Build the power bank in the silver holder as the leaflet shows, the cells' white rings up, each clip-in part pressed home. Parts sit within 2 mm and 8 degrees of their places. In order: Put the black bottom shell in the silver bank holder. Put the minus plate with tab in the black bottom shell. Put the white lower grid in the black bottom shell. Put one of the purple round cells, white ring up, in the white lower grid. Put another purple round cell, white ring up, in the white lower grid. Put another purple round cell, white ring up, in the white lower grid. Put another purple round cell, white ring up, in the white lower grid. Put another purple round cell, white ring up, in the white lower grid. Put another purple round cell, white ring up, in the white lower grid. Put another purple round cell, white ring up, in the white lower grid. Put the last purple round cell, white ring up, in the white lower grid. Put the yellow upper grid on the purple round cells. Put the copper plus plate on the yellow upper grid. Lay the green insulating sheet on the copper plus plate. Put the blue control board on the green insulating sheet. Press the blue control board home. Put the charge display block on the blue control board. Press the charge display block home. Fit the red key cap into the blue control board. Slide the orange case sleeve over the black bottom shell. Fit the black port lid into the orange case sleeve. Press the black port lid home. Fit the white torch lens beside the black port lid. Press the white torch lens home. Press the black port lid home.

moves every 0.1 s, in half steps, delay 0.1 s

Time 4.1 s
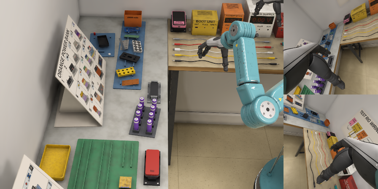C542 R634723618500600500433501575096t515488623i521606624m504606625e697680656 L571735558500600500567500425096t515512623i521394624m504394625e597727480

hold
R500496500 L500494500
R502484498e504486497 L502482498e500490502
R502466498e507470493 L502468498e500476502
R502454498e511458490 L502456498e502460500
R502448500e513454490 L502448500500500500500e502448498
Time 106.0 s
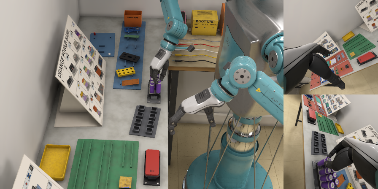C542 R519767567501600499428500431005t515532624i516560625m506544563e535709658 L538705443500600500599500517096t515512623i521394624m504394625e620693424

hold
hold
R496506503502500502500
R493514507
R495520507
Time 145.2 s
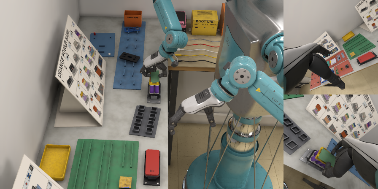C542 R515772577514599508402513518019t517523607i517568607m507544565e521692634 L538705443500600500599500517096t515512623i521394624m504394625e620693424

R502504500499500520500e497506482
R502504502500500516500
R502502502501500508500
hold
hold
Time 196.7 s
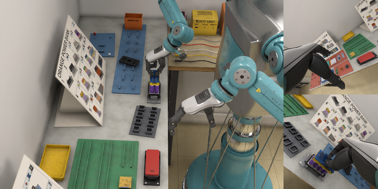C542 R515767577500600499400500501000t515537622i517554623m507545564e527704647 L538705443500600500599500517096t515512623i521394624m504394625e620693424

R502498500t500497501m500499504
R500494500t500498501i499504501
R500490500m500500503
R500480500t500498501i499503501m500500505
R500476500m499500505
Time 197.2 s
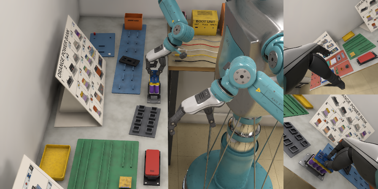C542 R515765577500600500400500502004t515533624i516560625m507543569e527703647 L538705443500600500599500517096t515512623i521394624m504394625e620693424

R500482500i500502500m500499503
Rm500500502
hold
hold
R514502514500504500500
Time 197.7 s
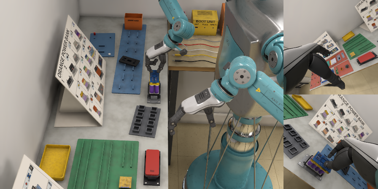C542 R515762577500600500400500502006t515531625i516562625m507543574e527702647 L538705443500600500599500517096t515512623i521394624m504394625e620693424

R523502531500508500500e509500517
R501506559500512500500e522490549
R470508580500516500500e538484573
R447510589500516500500e549484580
R435514589500516500500e549486569
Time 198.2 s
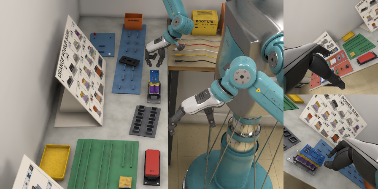C542 R512764593500600500401500513006t515531625i516562625m507543574e534699661 L538705443500600500599500517096t515512623i521394624m504394625e620693424

R426516584500516500500e543486556
R423518581500516500500e535488541
R421520577500516500500e527492530
R420522575500514502500e519496519
R420522573500514502500e512498510
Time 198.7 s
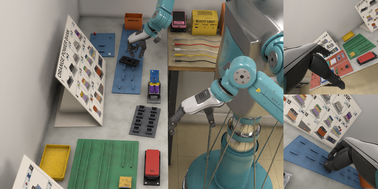C542 R492769614500600500404501527006t515531625i516562625m507543574e543697672 L538705443500600500599500517096t515512623i521394624m504394625e620693424

R418524571500514502500e502502502
R415526568500512500500e495504495
R415528566500512500500e488506488
R413528564500512502500
R412528560500512502500
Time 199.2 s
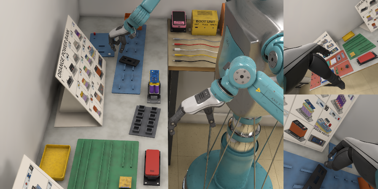C542 R469776633501600500408501538006t515531625i516562625m507543574e541698670 L538705443500600500599500517096t515512623i521394624m504394625e620693424

R410528556500512502500
R407528553502510502500
R410526546502508502500
R412520536500506502500
R431514525500504500500
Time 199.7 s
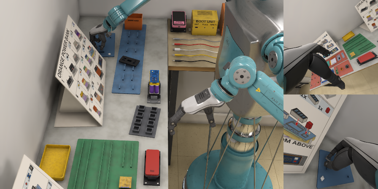C542 R447782645500600500411500546006t515531625i516562625m507543574e533703659 L538705443500600500599500517096t515512623i521394624m504394625e620693424

R451508512
R474506504500502502500
hold
hold
hold
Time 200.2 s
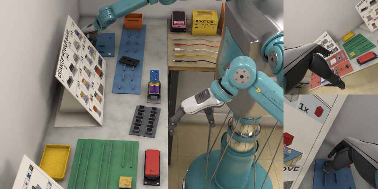C542 R438784648500600499412500547006t515531625i516562625m507543574e527708646 L538705443500600500599500517096t515512623i521394624m504394625e620693424

hold
R500516498
R500532500
R502532500
R502520502502502500500
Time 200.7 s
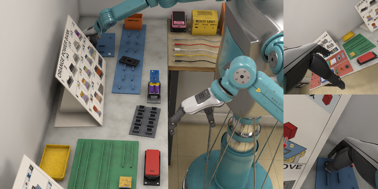C542 R439788648500600500412500548006t515531625i516562625m507543574e527711643 L538705443500600500599500517096t515512623i521394624m504394625e620693424

R503510508
R506504513500500500500
R509500517
R509500517
R509500517
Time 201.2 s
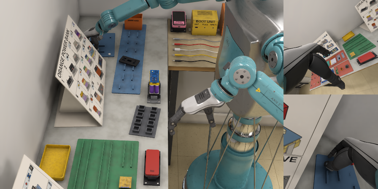C542 R440790651500600500412500548006t515531625i516562625m507543574e528711645 L538705443500600500599500517096t515512623i521394624m504394625e620693424

R508498515t500497500i499503500
R505490507t500496500i499504500
R503480504e501478518
R511474504i500502500
R522472511
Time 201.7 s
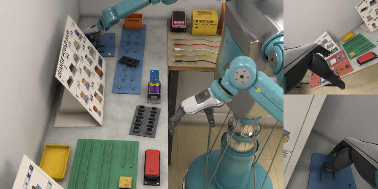C542 R442786654500600500412500548012t515528625i515566625m507543574e530707651 L538705443500600500599500517096t515512623i521394624m504394625e620693424

R526478512
R524484512
R515494508
hold
hold
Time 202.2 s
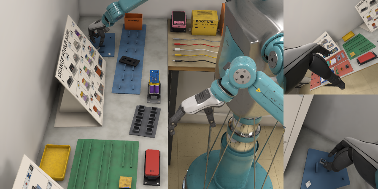C542 R447783656500600500412500548012t515528625i515566625m507543574e533704659 L538705443500600500599500517096t515512623i521394624m504394625e620693424

R498506500500494500500
R498512500500486500500
R498520500500482500500
R498526500500480500500
R500526500500486500500
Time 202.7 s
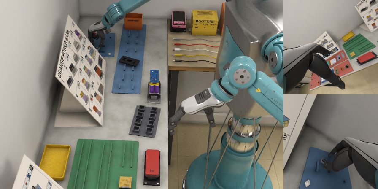C542 R446787656500600500407500537012t515528625i515566625m507543574e534706658 L538705443500600500599500517096t515512623i521394624m504394625e620693424

R500522500t500504500i500498500
R500516500t500506500i500496500
R500508498
Rt500505500i500496500
Rt500506499i500496500
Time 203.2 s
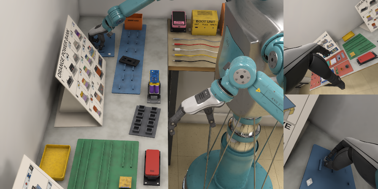C542 R447790656500600500406500535006t514532625i515562625m507543574e533708657 L538705443500600500599500517096t515512623i521394624m504394625e620693424

Ri501496500
Rt500506499
Rt501504499i501496499
Rt501509497i501492497m500500497
Rt502513495i502487495
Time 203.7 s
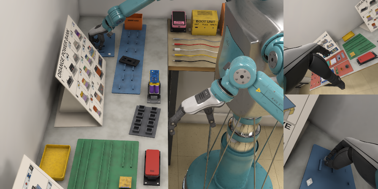C542 R446790656500600500406500535001t515535624i516560625m507543573e533708657 L538705443500600500599500517096t515512623i521394624m504394625e620693424

R500500500t502513496m500500497
R500488500m500500497
R504474497m500500497
R519466479498496500500m500500497
R538468456498494500500
R557470437500492500500m500500497e523468541
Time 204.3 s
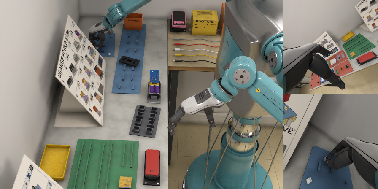C542 R449785653500600500406500533001t515536624i516559625m507544568e537704663 L538705443500600500599500517096t515512623i521394624m504394625e620693424

R565470423500492500500
R570470418500490498500
R570470418500490498500m500500497
R571468420500490498500
R570470418500490498500
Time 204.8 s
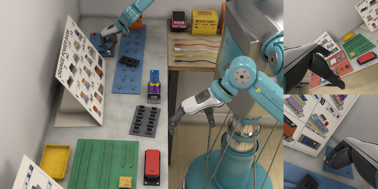C542 R467777633499600500403499525001t515536624i516559625m507544565e542699671 L538705443500600500599500517096t515512623i521394624m504394625e620693424

R572472416500490498500m500501498e500490502
R572474418500490498500e493490495
R570474418500490498500e488494490
R570478416500490498500e481500481
R572478416500490500500
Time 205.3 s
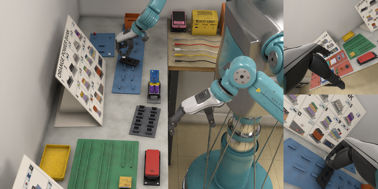C542 R484770613500600500402500517001t515536624i516559625m507545562e541697670 L538705443500600500599500517096t515512623i521394624m504394625e620693424

R572480418500490500500
R572480418500490498500
R570482418500490498500e462506447
R568488419500490500500e458506438
R565492423500490500500e463518433
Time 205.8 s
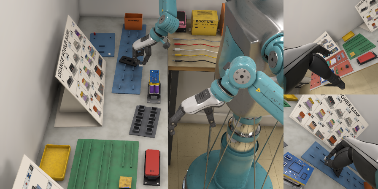C542 R505764589499600500400499507001t515536624i516559625m507545562e531699657 L538705443500600500599500517096t515512623i521394624m504394625e620693424

R552498441e473518443
R534502460500496498500
R517504481
R505502493
R500500500
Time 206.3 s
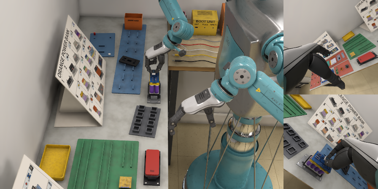C542 R515764577500600500400500503001t515536624i516559625m507545562e527703648 L538705443500600500599500517096t515512623i521394624m504394625e620693424

hold
R500500500
R503504495505504505500
R505508493509508509500
R505512493509506507500
R503514495505504503500
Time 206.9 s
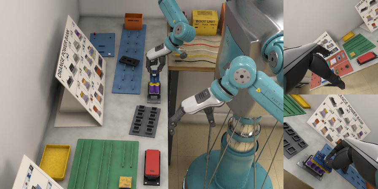C542 R515765577496600504400496506001t515536624i516559625m507545562e525705643 L538705443500600500599500517096t515512623i521394624m504394625e620693424

R502512498502502502500
hold
hold
R498500500501504494500
R498500500500508490500
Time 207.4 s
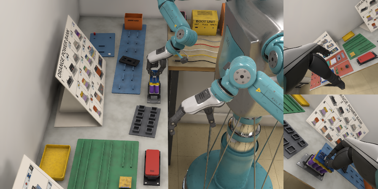C542 R516766576496600506400495507001t515536624i516559625m507545562e525706641 L538705443500600500599500517096t515512623i521394624m504394625e620693424

R498502500
R500502500500502498500t502510497i501491497
Rt500503499i500497499
R500500500t500499500i500501500
Rt500499500i500501500
Rt500498500i500502500
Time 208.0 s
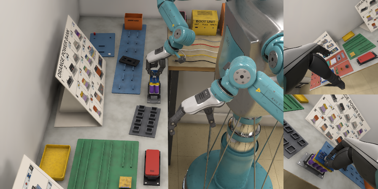C542 R516766576500600506401500511005t514533624i516562625m507545562e525706641 L538705443500600500599500517096t515512623i521394624m504394625e620693424

Rt500498500i500502500
R500498500t500497500i500503500
R498488500t500496500m500500501
R496478501500498500500m500499506
R486480502496492501500t501498500m499500507
R476492504492488499500
R476502504492490499500i499500500m500500504
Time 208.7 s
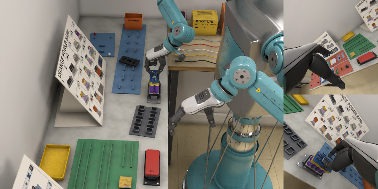C542 R514763576500600504400500507010t515529624i516564625m506544568e526703645 L538705443500600500599500517096t515512623i521394624m504394625e620693424

R482508503494492501500m500500502
R492512499496496501500m500500502e504498510
R498514498m500500502
R500516500m500500502
R500520502m500500502
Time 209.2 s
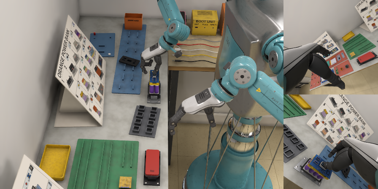C542 R511764576500600500400500502011t514529624i515565625m506544571e527703648 L538705443500600500599500517096t515512623i521394624m504394625e620693424

R500520502m500500502
R500522502
hold
Rt502500501
hold
Rt503500501
hold
R500516502
R500508502t504499501
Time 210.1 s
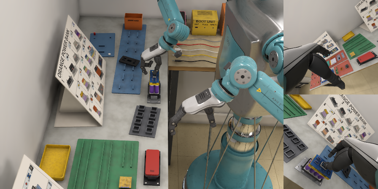C542 R511764576501600499400501502010t514529624i515565625m506544574e527703648 L538705443500600500599500517096t515512623i521394624m504394625e620693424

R500504502
R500498502
R502486500
R500476498t501500500
R500480500t498501499
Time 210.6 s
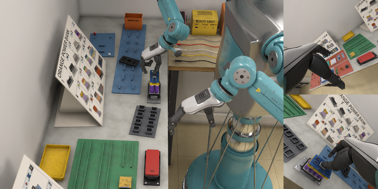C542 R511762577500600500400500503011t517528625i515565625m506544574e527702648 L538705443500600500599500517096t515512623i521394624m504394625e620693424

hold
Rm500500501
hold
hold
B509499500
B522497500
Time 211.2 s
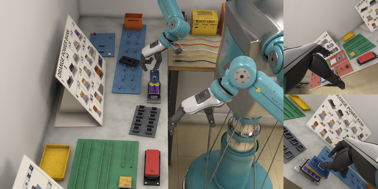C542 R511760577500600500400500503010t515529624i515565625m507544574e526701648 L538705443500600500599500517096t515512623i521394624m504394625e619693423

B530496500
B526496500
B513498500
hold
hold
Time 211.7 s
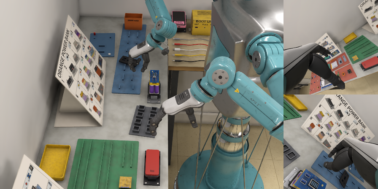C542 R498761576500600500400500503010t515529624i515565625m507544574e515701648 L525705443500600500599500517096t515512623i521394624m504394625e609693423

hold
hold
hold
hold
hold
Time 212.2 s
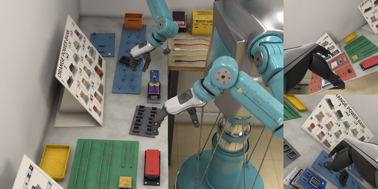C542 R500761576500600500400500503010t515529624i515565625m507544574e516701648 L527705443500600500599500517096t515512623i521394624m504394625e609693423

hold
R489500520502500500500
R478500542504500499500t500504499i501496499m500500499
R464502566506502499500t500499500i501500500m499500500
R454504584508502501500t500505499i501495499m500500499
